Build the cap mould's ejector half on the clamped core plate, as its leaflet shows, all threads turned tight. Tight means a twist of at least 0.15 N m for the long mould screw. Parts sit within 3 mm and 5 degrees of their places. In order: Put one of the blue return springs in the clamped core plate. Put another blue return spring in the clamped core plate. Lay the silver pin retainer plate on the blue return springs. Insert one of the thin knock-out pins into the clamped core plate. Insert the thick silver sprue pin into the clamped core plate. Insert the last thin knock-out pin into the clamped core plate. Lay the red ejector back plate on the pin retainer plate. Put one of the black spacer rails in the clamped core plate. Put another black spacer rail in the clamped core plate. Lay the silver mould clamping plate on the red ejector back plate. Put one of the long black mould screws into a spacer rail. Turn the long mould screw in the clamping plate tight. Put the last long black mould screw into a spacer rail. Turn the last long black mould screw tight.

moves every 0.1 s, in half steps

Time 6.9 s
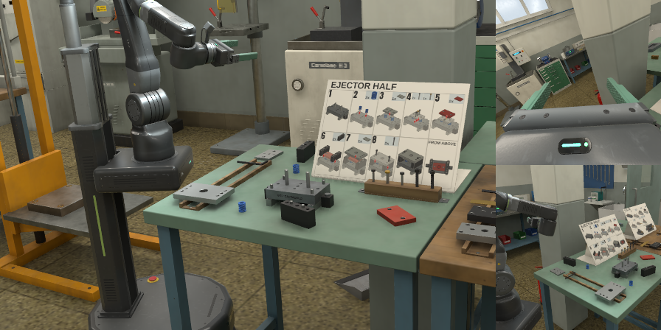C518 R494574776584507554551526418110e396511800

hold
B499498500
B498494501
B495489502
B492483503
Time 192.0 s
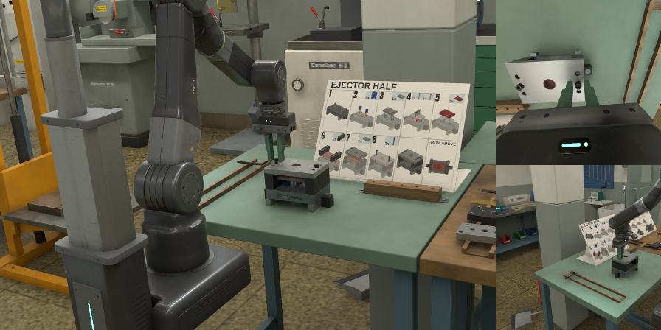C518 R509634660500600500408500540021e461515609

R500498500500392500500
R501500498500392500500
R499500497500392500500
R498498499500392500500
R498498499500392500500
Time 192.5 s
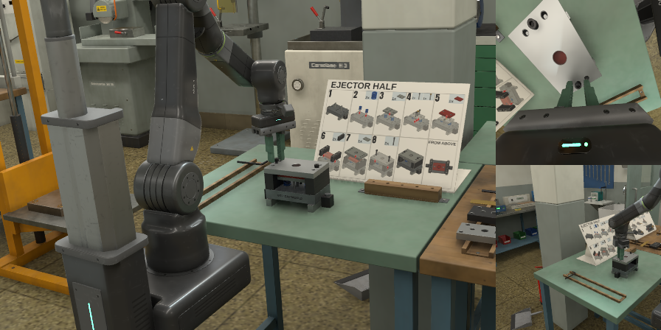C518 R509634660500600500419500441021e461515609

R500500500500394500500
R501500498500394500500
R501498498500392500500
R498498499500392500500
R498500499500392500500
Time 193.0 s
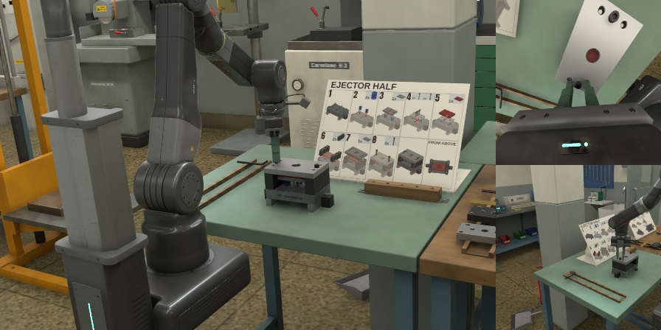C518 R509634660500600500508500400021e461515609

R499500497500392500500
R501500498500400500500
R500498500500438500500
hold
hold
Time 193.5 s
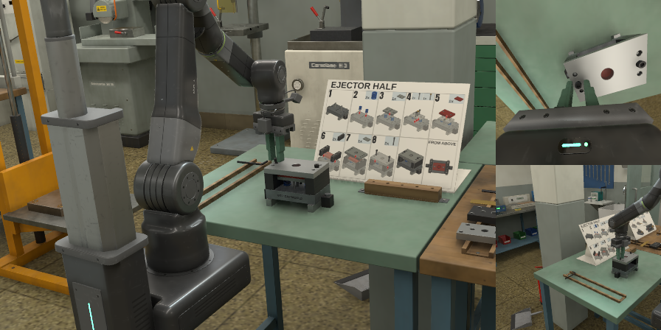C518 R509634660500600500570500428021e461515609

R499500497502500501479
hold
hold
hold
hold
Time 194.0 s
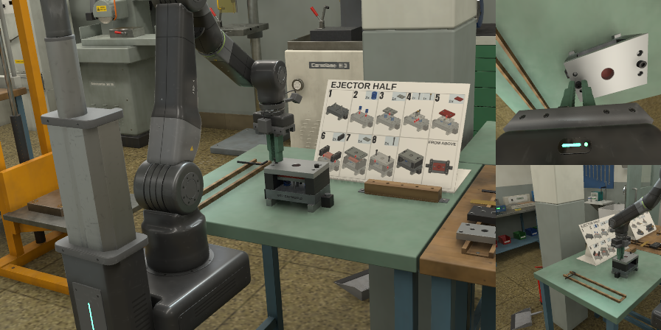C518 R509634660500600500570500428013e461515609

hold
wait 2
R501498498498538499500
R501498498498578499500
R501498498501596498500
R501498498501604498500
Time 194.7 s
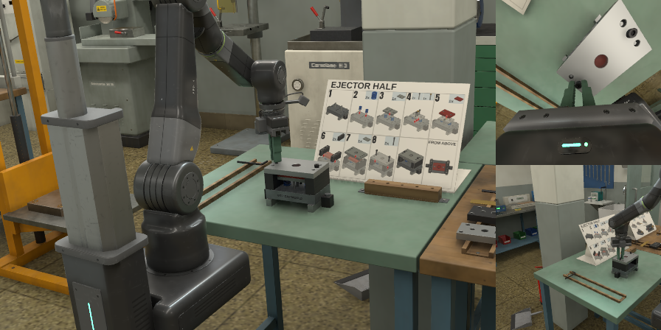C518 R509634660500600500519500402012e461515609

R501498498500606500500
R501498498500608500500
R501498498500608500500
R501498498500608500500
R499498497500608500500
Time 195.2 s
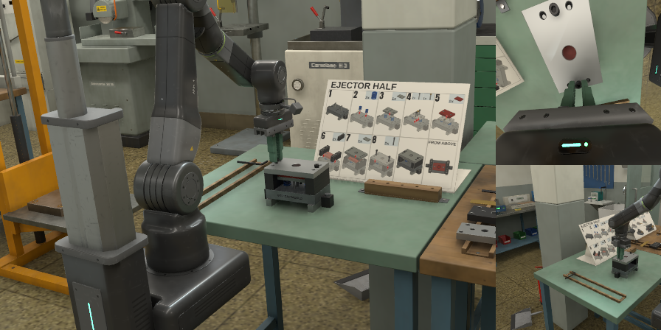C518 R509635661500600500425500433012e461515609

R499498497500608500500
R499498497500606500500
R499498497500606500500
R499498497500608500500
R499498497500608500500
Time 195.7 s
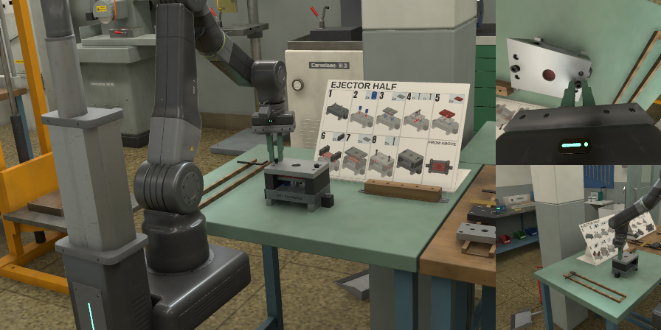C518 R509635661500600500404500529012e461515609

R499498497500608500500
R499498497500608500500
R499498497500608500500
R499498497500608500500
R499498497500608500500
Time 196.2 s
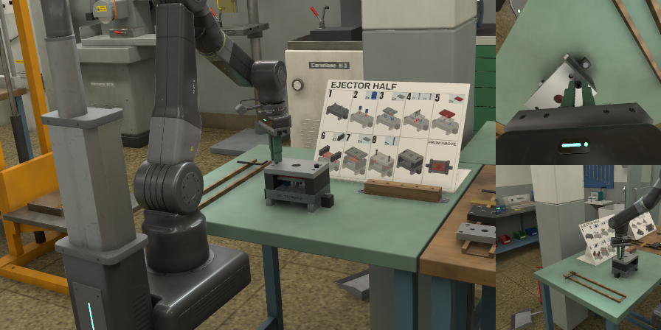C518 R509635660500600500476500597012e461515609

R499498497500608500500
R499498497500608500500
R499498497500606500500
R499498497500606500500
R498498499500608500500
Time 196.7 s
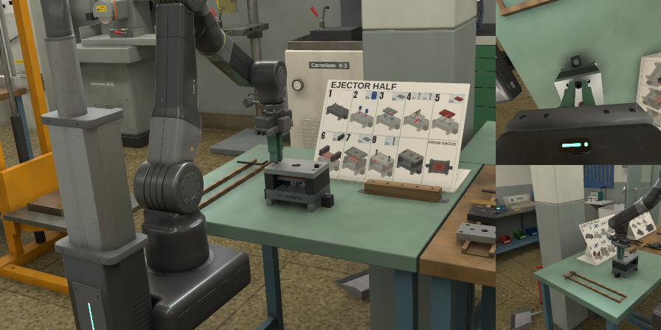C518 R509635660500600500571500571012e461515609

R498498499501608498500
R498498499501608498500
R498498499500608500500
R498498499500600500510
R498498499500562500509
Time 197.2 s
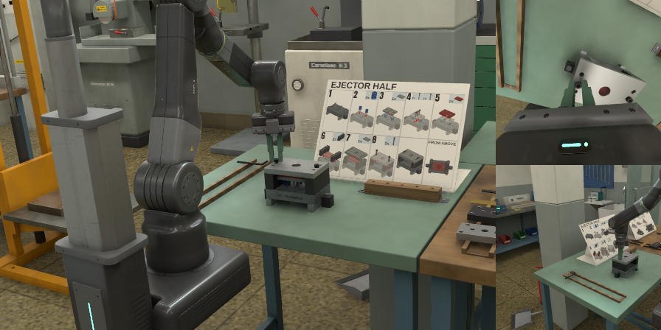C518 R509635660500600500598500482012e461515609

hold
hold
hold
R501500498
hold
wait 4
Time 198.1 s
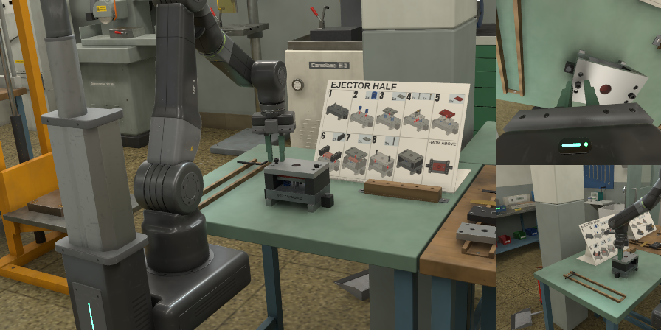C518 R509635660500600500598500479021e461515609

R498498499500464500500
R498498499500424500500
R498498499502404501500
R499500497502396501500
R501500498500392500500
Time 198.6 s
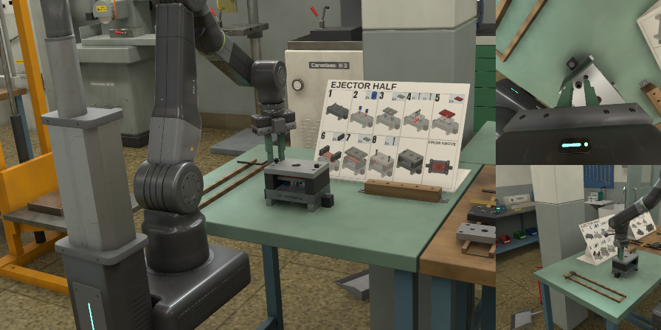C518 R509635660500600500589500545021e461515609

R500498500500392500500
R498498499500392500500
R499500497500392500500
R499500497500392500500
R500500500500394500500
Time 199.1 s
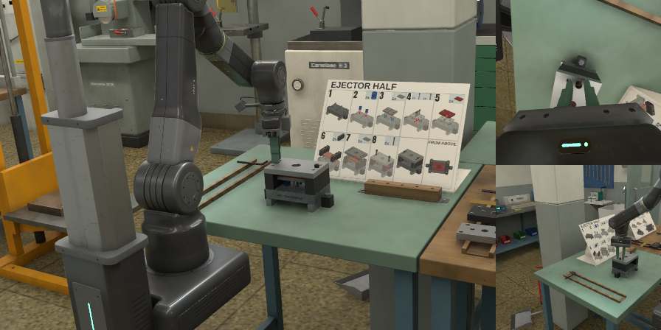C518 R509635660500600500507500600021e461515609

R500498500500394500500
R498498499500392500500
R499498497500392500500
R499500497500392500500
R500500500500392500500
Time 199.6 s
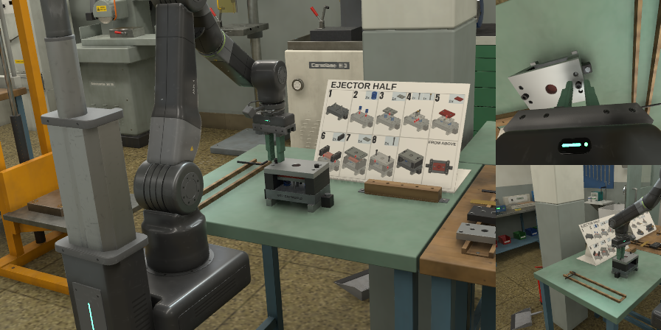C518 R509635660500600500418500557021e461515609

R500500500501392498500
R499498497501392498500
R499498497498392499500
R498500499498394499500
R500500500500394500500
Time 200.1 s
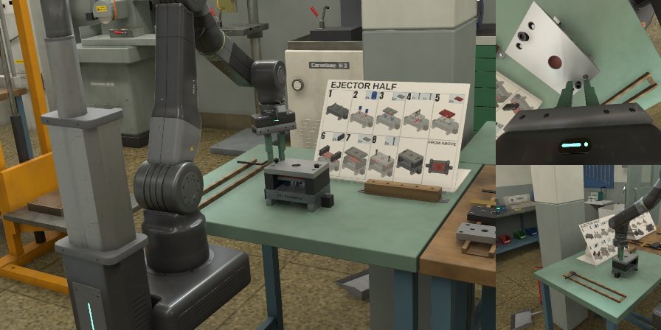C518 R509635660500600500409500460021e461515609

R501498498500392500500
R499498497500392500500
R498500499500392500500
R498500499500392500500
R500498500500392500500
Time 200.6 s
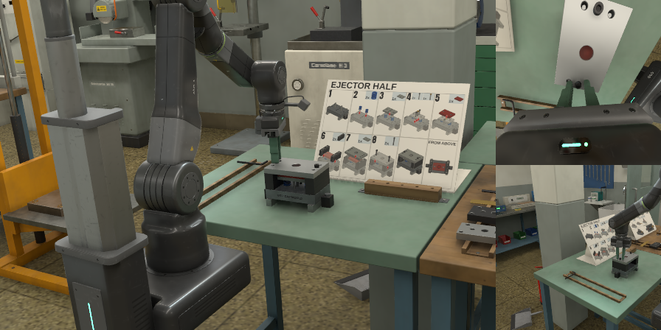C518 R509635660500600500488500401021e461515609

R500498500500392500500
R499500497500394500500
R499500497500400500500
R500498500500438500500
R500498500500478500500
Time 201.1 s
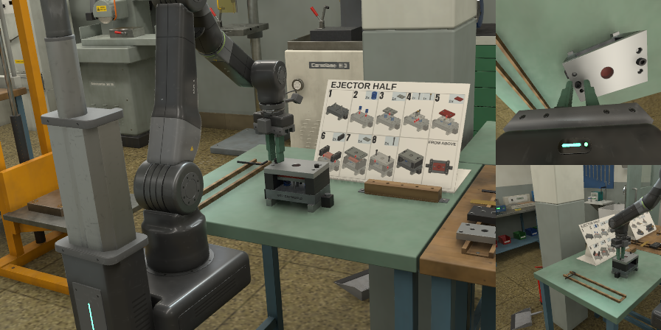C518 R509635660500600500569500427021e461515609

hold
R499500497500502500479
hold
hold
hold
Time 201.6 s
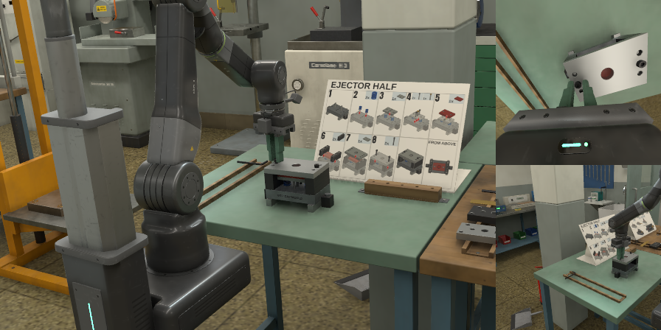C518 R509635660500600500570500428012e461515609

R501498498501500498500
hold
hold
hold
R500498500500538500500
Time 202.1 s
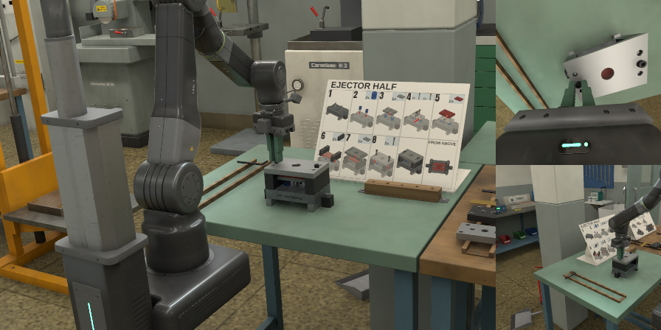C518 R509635660500600500567500426012e461515609

R500498500500576500500
R501498498500596500500
R501498498500604500500
R501498498500606500500
R501498498500608500500
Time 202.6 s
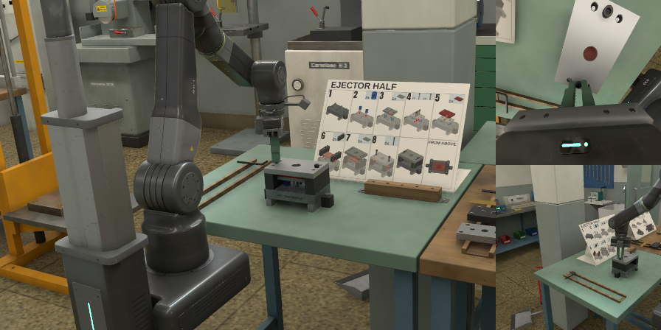C518 R508635660500600500478500402012e461515609

R501498498500608500500
R501498498500608500500
R501498498500608500500
R499498497500608500500
R499498497500608500500
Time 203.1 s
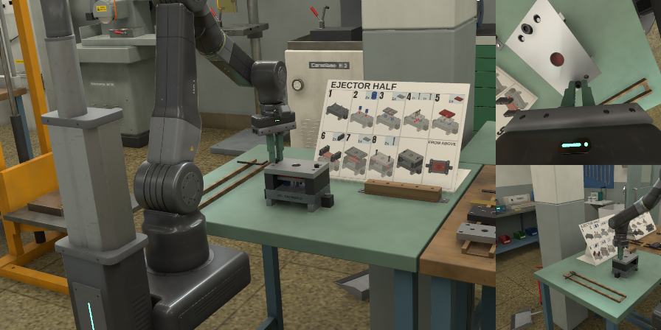C518 R509635661500600500405500469012e461515609

R500498496500608500500
R500498496500608500500
R500498496498606499500
R499498497498606499500
R499498497500608500500
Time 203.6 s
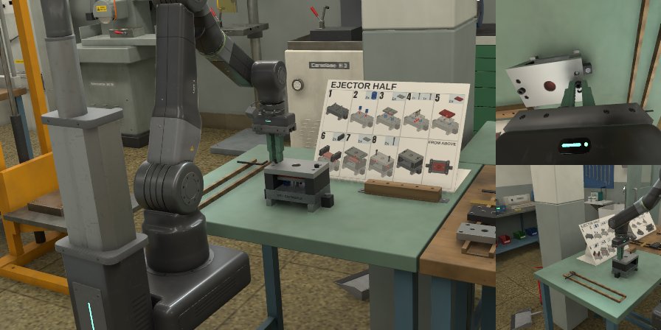C518 R509635661500600500424500565012e461515609

R499498497500608500500
R499498497500608500500
R499498497500608500500
R499498497500608500500
R499498497500608500500
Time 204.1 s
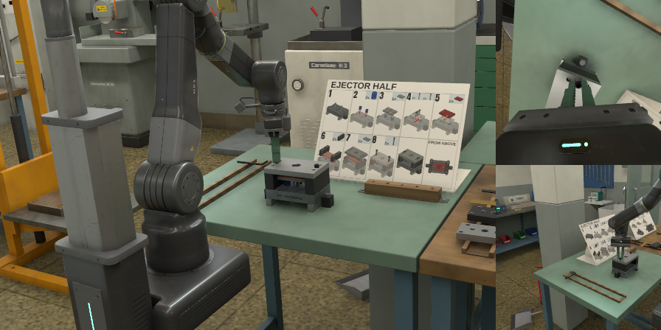C518 R509635660500600500517500599012e462515609

R499498497500608500500
R498498499500608500500
R498498499501608498500
R498498499501606498500
R498498499500606500500
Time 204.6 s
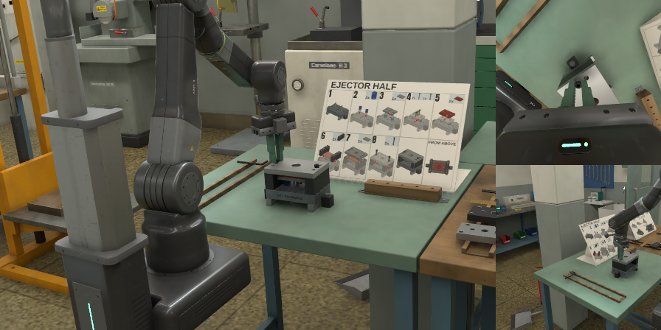C518 R509635660500600500593500537012e461515609

R498498499500608500500
R498498499500600500510
R498498499502562501500
R498498499501522498500
hold
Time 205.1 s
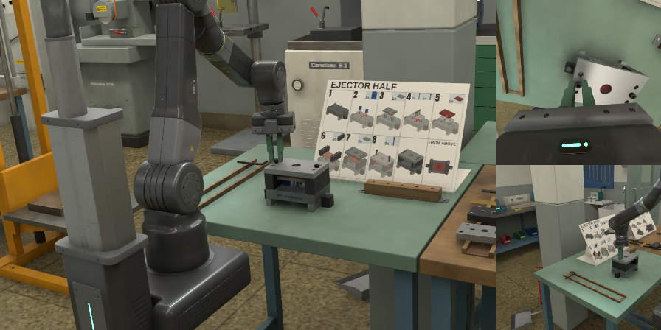C518 R509635660501600500598499478022e461515609

R500498500500500500500
R501500498
hold
hold
hold
R498498499500462500500
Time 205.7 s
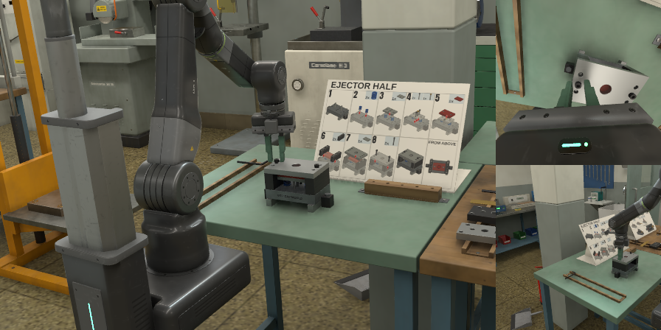C518 R509635660500600500598500478022e461515609

R498498499500422500500
R499500497500402500500
R499500497500396500500
R500498500500394500500
R500498500500392500500
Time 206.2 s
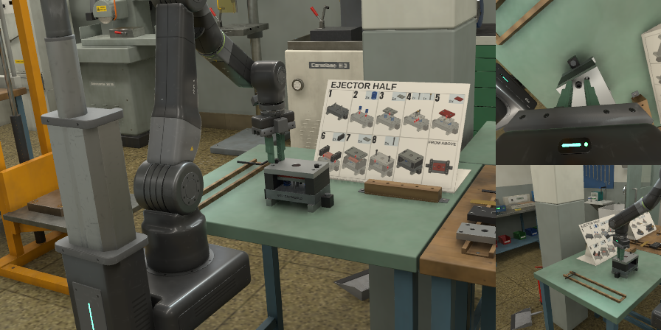C518 R509635660501600500578499562022e461515609

R499500497500392500500
R499500497499392502500
R498498499500392500500
R500500500500392500500
R499500497500392500500
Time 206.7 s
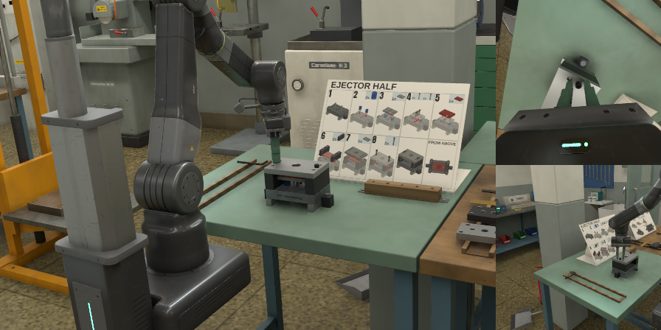C518 R509635660500600500486500599022e461515609

R499500497500392500500
R498498499500394500500
R500498500500394500500
R500500500500392500500
R499500497500392500500
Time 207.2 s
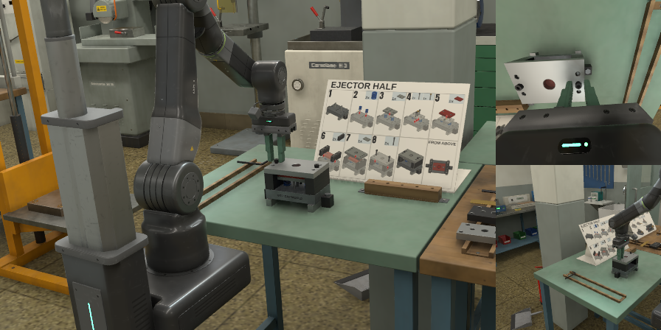C518 R509635660500600500408500539022e462515609

R498498499500392500500
R500498500500392500500
R500500500501392498500
R501500498501392498500
R499498497500392500500
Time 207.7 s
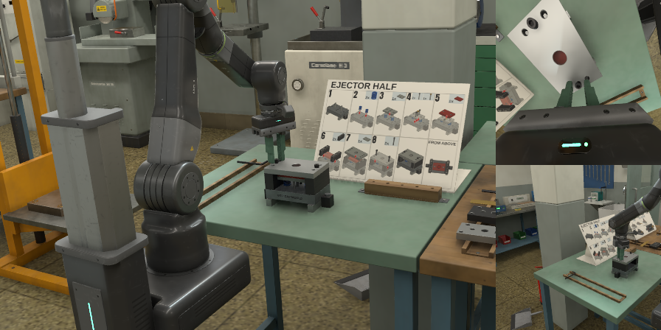C518 R509635660500600500419500441022e461515609

R499498497500394500500
R498500499500394500500
R498500499500392500500
R500498500500392500500
R501498498500392500500
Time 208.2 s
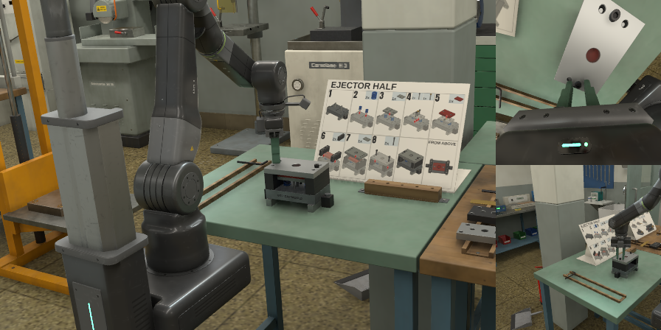C518 R509635660500600500508500400022e462515609

R499500497500392500500
R498500499500400500500
R500498500500438500500
hold
hold
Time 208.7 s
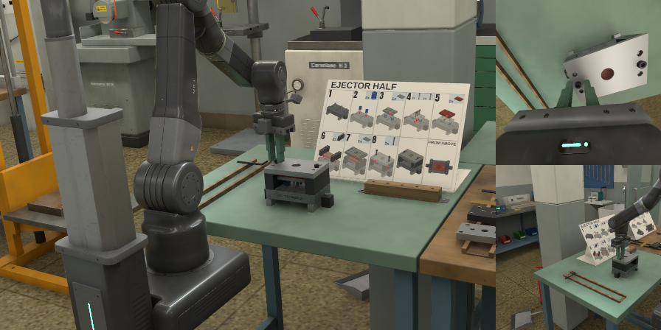C518 R509635660500600500570500428022e462515609

R498500499503500499478
hold
R499498497500500500500
hold
hold
